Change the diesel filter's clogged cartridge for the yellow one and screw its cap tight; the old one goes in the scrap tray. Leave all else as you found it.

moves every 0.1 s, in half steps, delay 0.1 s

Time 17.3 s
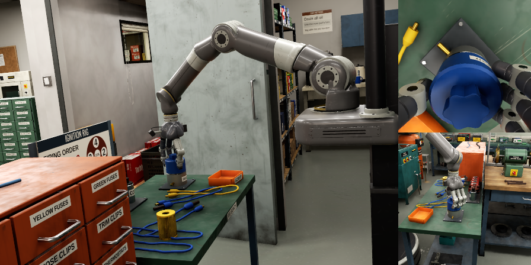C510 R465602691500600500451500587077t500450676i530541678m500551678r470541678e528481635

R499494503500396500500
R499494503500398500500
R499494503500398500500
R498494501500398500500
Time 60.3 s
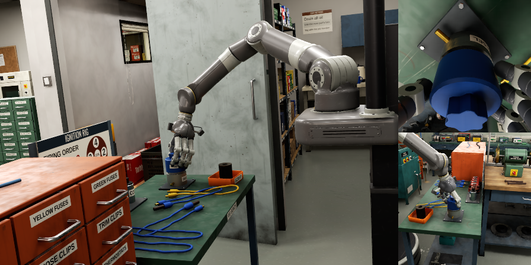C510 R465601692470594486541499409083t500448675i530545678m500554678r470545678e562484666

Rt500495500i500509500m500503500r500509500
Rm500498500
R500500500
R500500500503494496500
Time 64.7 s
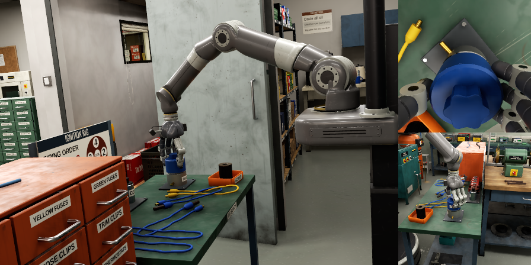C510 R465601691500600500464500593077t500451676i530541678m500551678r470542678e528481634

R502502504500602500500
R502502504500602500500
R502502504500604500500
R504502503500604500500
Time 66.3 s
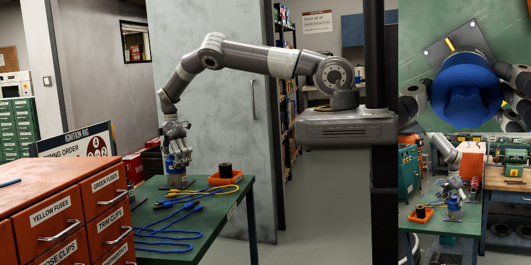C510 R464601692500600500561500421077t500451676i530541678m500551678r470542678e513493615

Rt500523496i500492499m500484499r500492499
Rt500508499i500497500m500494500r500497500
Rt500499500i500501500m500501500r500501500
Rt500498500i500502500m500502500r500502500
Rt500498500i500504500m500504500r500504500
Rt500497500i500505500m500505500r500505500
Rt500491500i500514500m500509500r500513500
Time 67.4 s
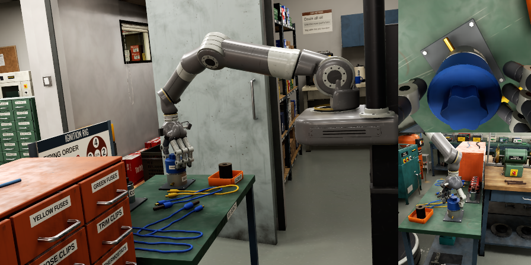C510 R465602691500600500561500421096t500439676i530556678m500558678r470556678e513493614

R500500500500456500500
R500500500500418500500t500501500
R500498500500400500500
R500498500500398500500
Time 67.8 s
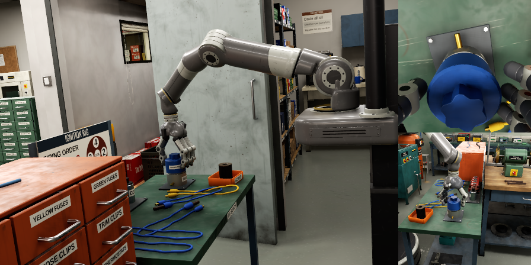C510 R465601691500600500589500454094t500440676i530557678m500557678r470556678e514491616

R500500500500398500500
R500500500500398500500
R500498500500398500500
R500498500500398500500
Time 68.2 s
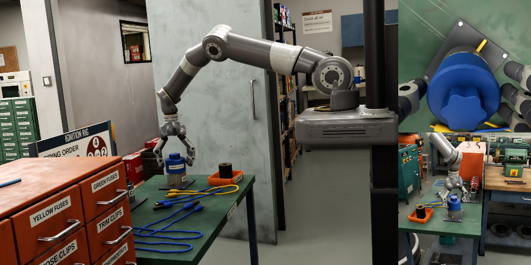C510 R465602691500600500595500531094t500440676i530557678m500557678r470556678e518487622

R500500500500398500500
R500500500500398500500
R500500500500398500500
R502500499500398500500
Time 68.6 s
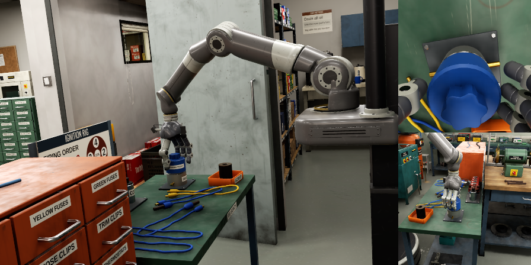C510 R465602691500600500535500594093t500440676i530557678m500557678r470556678e523483629

R500498500500398500500
R500498500500398500500
R500500500500398500500
R500500500499398498500
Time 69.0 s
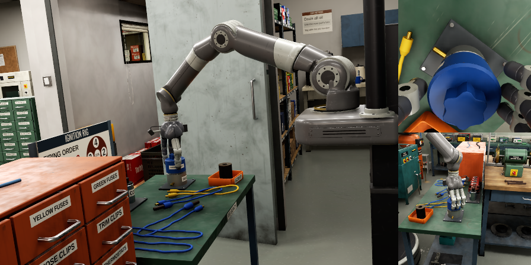C510 R465601691500600501466499594093t500440676i530557678m500557678r470556678e527481633

R500500500499398498500
R500500500500398500500
R502500499500398500500
R502500499500398500500
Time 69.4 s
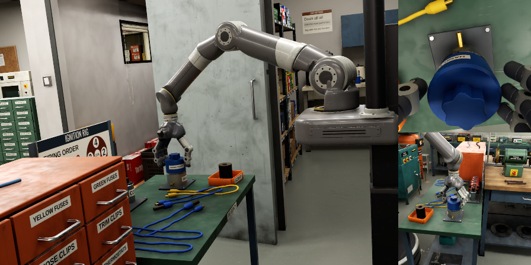C510 R465601691500600500409500542093t500440676i530557678m500557678r470556678e531481638

R500500500500398500500
R498498501500398500500
R500498500500398500500
R500500500500398500500
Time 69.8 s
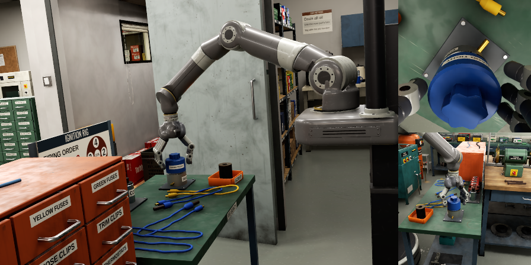C510 R465601691500600500407500464093t500440676i530557678m500557678r470556678e535481644

R500502500499398498500
R500500500499398498500
R500500500500398500500
R503500501500398500500
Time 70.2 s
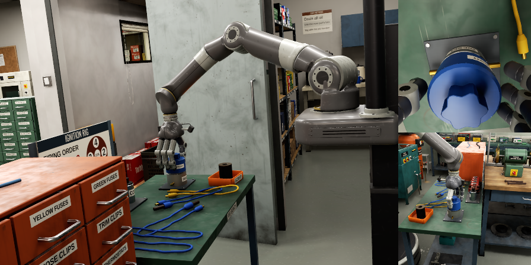C510 R465601691500600500460500408093t500440676i530557678m500557678r470556678e538482648

R502500499500398500500
R500500500500398500500
R500500500500398500500
R500500500500406500500e520514524
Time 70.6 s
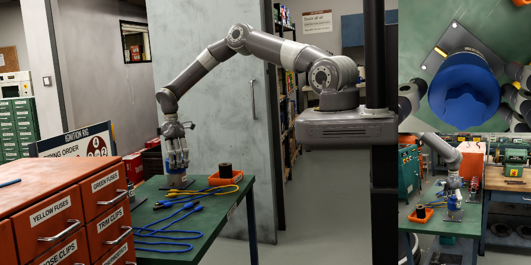C510 R465601691500600500538500407093t500440676i530557678m500557678r470556678e542484652

R500500500500442500500
hold
hold
hold
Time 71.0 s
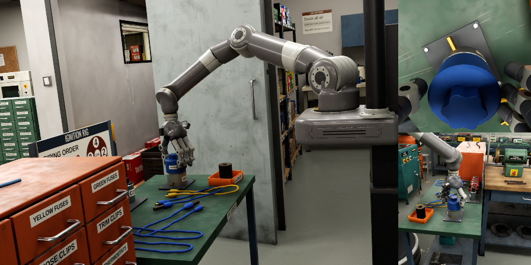C510 R465601691500600500568500427093t500440676i530557678m500557678r470556678e544486655

Rt500504500i500495500m500496500r500495500
Rt500512500i500488500m500488500r500488500
Ri500488500m500488500r500488500
Rt500511500i500489500m500489500r500490500
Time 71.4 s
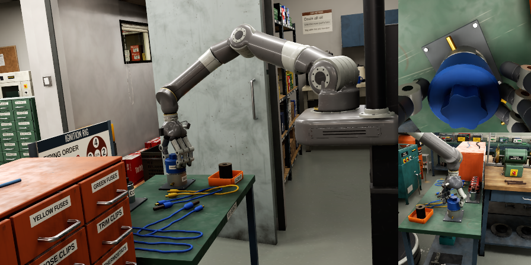C510 R465601691500600500568500426081t500446676i530549678m500551678r470549678e544486655

Rt500498500i500495500m500501500
Rt500504500i500499500m500498500r500499500
Rt500515498i500495499m500491499r500495499
Rt500526495i500490498m500485498r500489498
R500500500500506500500t500529494i500488498m500483498r500488498
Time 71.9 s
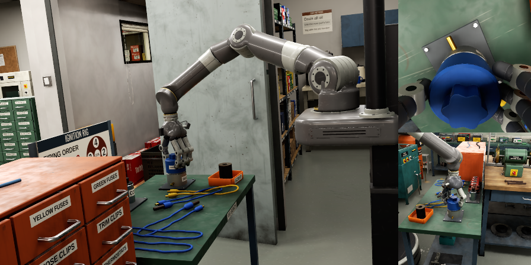C510 R465601692500600500568500426078t500449676i530541677m500551678r470542678e544486655

R502500499500544500500t500530494i500487498m500480497r500486498
R501500497500584500500
R501500497500600500500
R501500497500602500500
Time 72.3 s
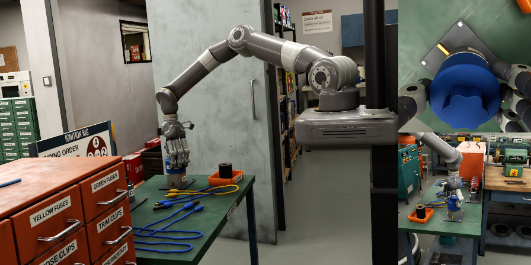C510 R465601692500600500530500405077t500450676i530540677m500550678r470541677e543485654

R499500498500602500500
R499500498500602500500
R500500500500604500500
R500500500500602500500
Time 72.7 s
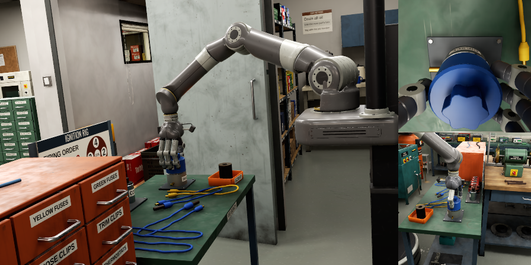C510 R465601691500600500453500411077t500450676i530540677m500550678r470541677e540483650

R500500500500602500500e489494486
R500500500500604500500
R498500501500602500500
R498500501500602500500
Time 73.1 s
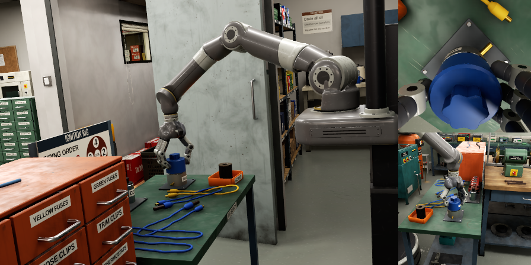C510 R465602691500600500404500472077t500450676i530540677m500550678r470541677e537482646

R498500501500602500500
R501500502500602500500
R501500502500602500500
R501500502502604499500
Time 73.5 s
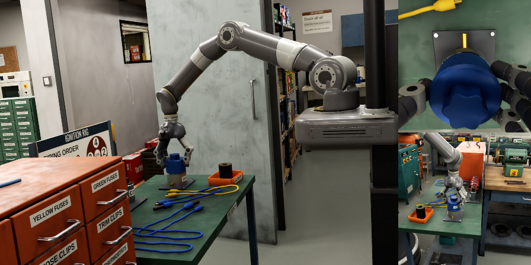C510 R465602691500600500413500548077t500450676i530540677m500550678r470541677e533481641

R501500502502602499500
R501500502500602500500
R501500502500602500500
R501500502500602500500
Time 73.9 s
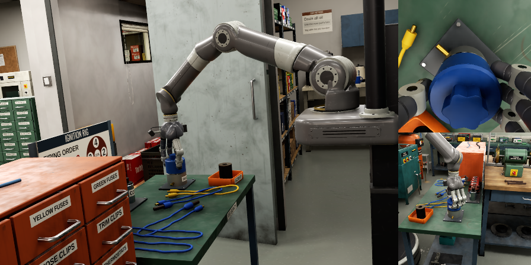C510 R465602691500600500474500596077t500450676i530540677m500550678r470541678e529481636

R501500502500602500500
R503500501500602500500
R503500501500604500500
R503500501500604500500
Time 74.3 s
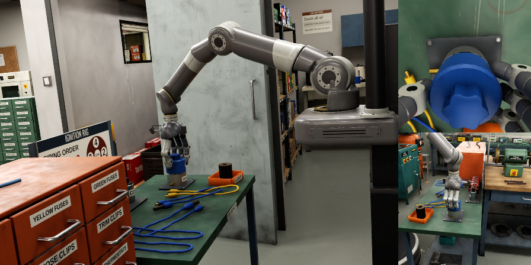C510 R464602691500600500550500586077t500450676i530540677m500550678r470541678e524483630

R503500501500602500500
R503500501500602500500
R503500501500602500500
R502500499500602500500e486512480
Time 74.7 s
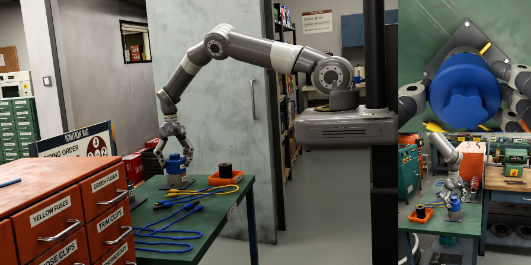C510 R464602691500600500597500524077t500450676i530540677m500550678r470541678e520485624

R502500499500602500500
R502500499500602500500
R502500499500602500500
R502500499500596500500
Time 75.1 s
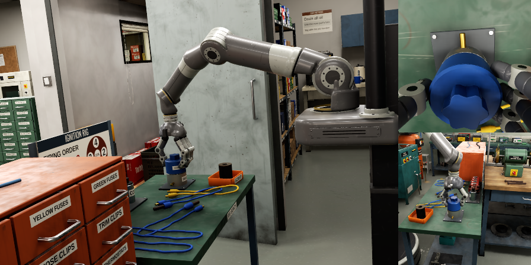C510 R465602692500600500585500448077t500450676i530540677m500550678r470541678e516489620

R502500499500558500500
R502500499500518500500
hold
hold
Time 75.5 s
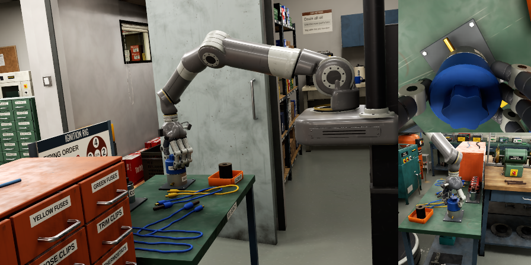C510 R465602692500600500561500421077t500450676i530540677m500550678r470541678e514492617

Rt500515498i500494499m500490499r500493499
Rt500501500i500499500m500499500r500499500
Rt500499500i500501500m500501500r500502500
Rt500498500i500503500m500503500r500503500
Rt500497500i500504500m500504500r500504500
Rt500493500i500513500m500508500r500513500
Rt500490500i500514500r500514500
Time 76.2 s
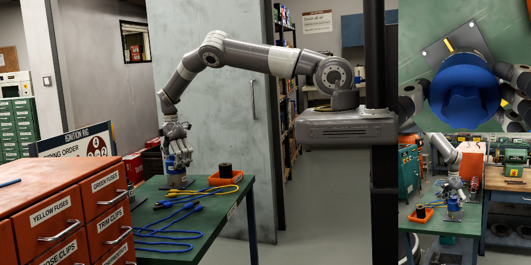C510 R465602691500600500561500421085t500446676i530543677m500554678r470544678e514492617

Rt500495500i500511500m500502500
Rt500499500
hold
R500498500500478500500
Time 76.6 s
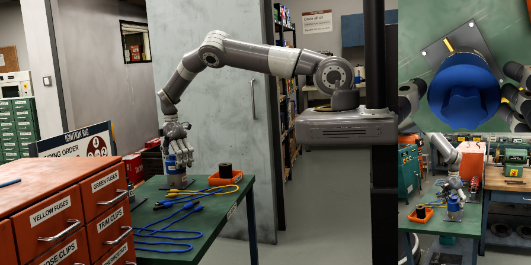C510 R465602691500600500562500421095t500440676i530556678m500558678r470557678e514492617

R500498500500434500500
R500500500500406500500
R500500500500398500500
R500498500500398500500
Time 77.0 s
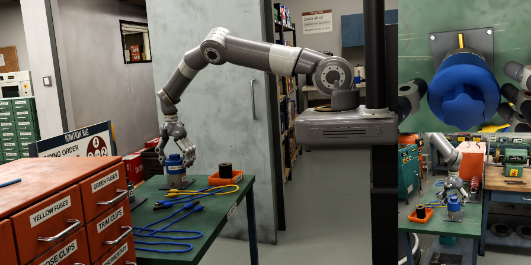C510 R465602692500600500593500463094t500440676i530556678m500558678r470557678e516489619

R500500500500398500500
R500500500500398500500
R500500500500398500500
R499498498498398501500
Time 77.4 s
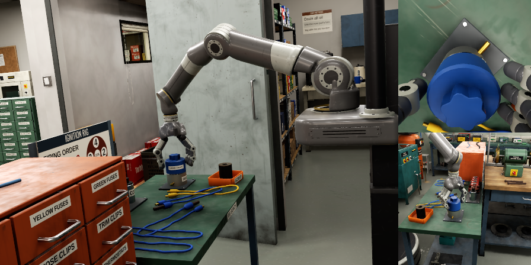C510 R465602691500600501591500541094t500440676i530556678m500558678r470557678e520485625

R500498500498398501500
R501500502500398500500
R500500500500398500500
R499500498500398500500
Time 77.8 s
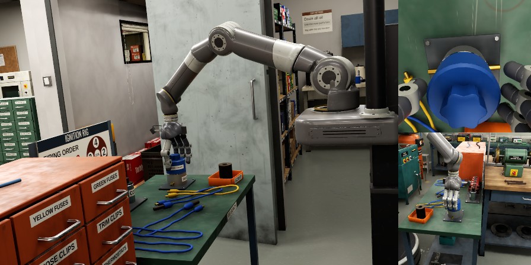C510 R465602692500600500535500594094t500440676i530556678m500558678r470557678e524483630

R502500499500398500500
R502500499500398500500
R500500500500398500500
R500500500500398500500
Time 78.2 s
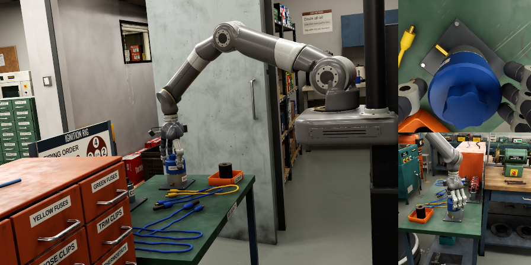C510 R465602691500600500457500590094t500440676i530556678m500558678r470557678e529481636

R500498500500398500500
R500498500500398500500
R501500502499398498500
R501500502499398498500
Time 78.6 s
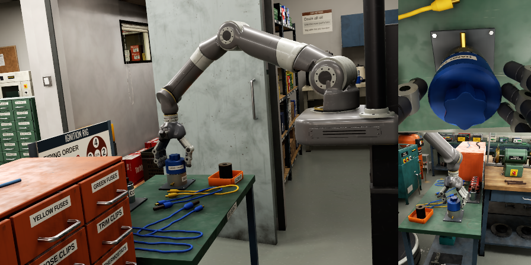C510 R465602691500600500405500532094t500440676i530556678m500558678r470557678e533481641

R500500500500398500500
R502500499500398500500
R502502499500398500500
R499502498500398500500
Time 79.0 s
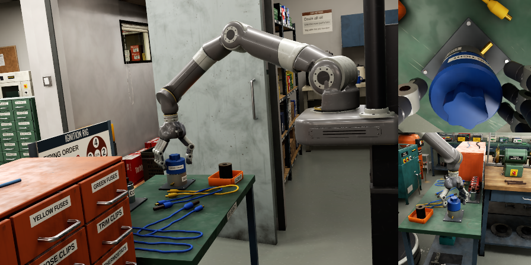C510 R465602691500600500411500455094t500440676i530556678m500558678r470557678e536482646

R500500500500398500500
R500498500500398500500
R498498501500398500500
R498500501500398500500
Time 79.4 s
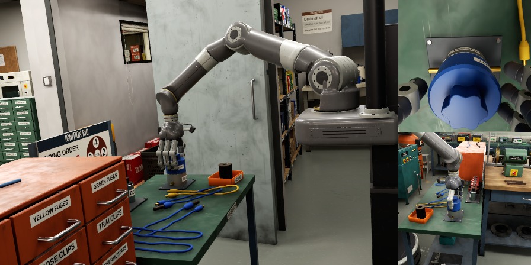C510 R465602691500600500470500405094t500440676i530556678m500558678r470557678e540483650

R500502500500398500500
R502502499500398500500
R500500500500398500500e517512521
R500498500500422500500e518514523
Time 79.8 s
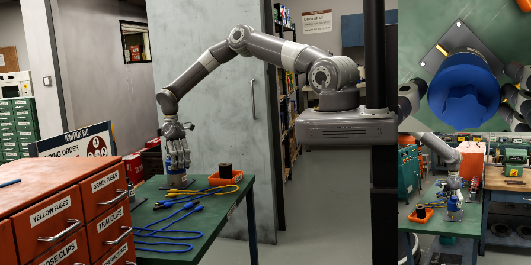C510 R465602691500600500547500412094t500440676i530556678m500558678r470557678e543485654

R500500500500464500500
hold
hold
hold
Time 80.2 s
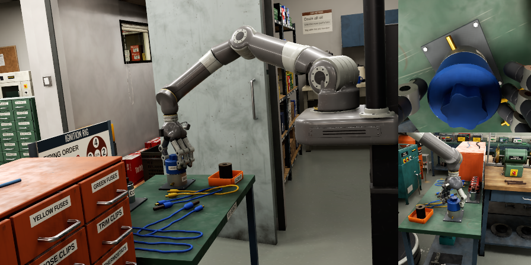C510 R465602691500600500568500427094t500440676i530556678m500558678r470557678e545487657

Rt500510500i500491500m500492500r500491500
Rt500513500i500487500m500488500r500487500
Rt500512500i500487500m500488500r500487500
Rt500500501i500500501m500501500r500500501
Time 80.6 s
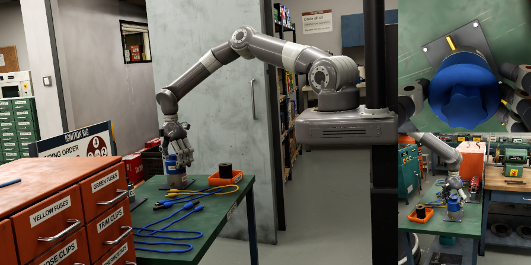C510 R465602691500600500568500426080t500447676i530547678m500551678r470548678e545487657

Rt500509499i500499500m500495499r500499500
Rt500520497i500494499m500489499r500494499
Rt500528494i500488498m500485498r500488498
Rt500526495m500484499
